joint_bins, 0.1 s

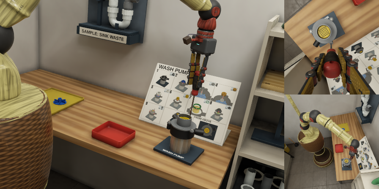R joints 46 37 20 60 0 64 -9, 546 -527 298, -1 0 -100, 60 80 0, 30. Torso joints 309. Base. Camera -635 -738 666, 88 32 -36, 38 -92 11

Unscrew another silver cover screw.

128 129 128 128 128 128 173 41 128 128 128 128
